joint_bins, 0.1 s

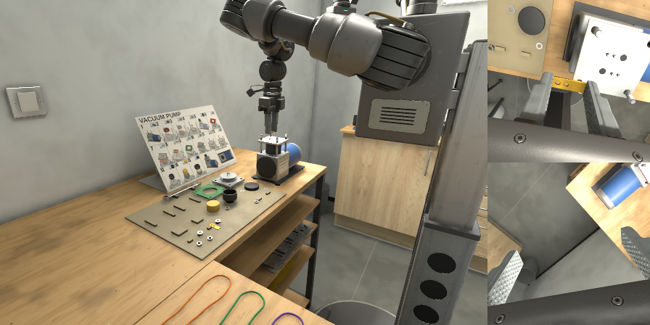R joints 170 37 -125 119 -83 60 -172, 337 -301 533, 0 0 -100, 53 85 0, 110. L joints 109 1 -107 102 -69 16 9, 458 9 219, -1 0 -100, -4 -100 0, 35. Torso joints 820. Base. Camera -9 886 444, 53 -78 -34, -83 -56 0

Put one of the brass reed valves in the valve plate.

128 128 129 128 128 128 129 255 124 119 124 111 129 130 121 70 128 128 128 128
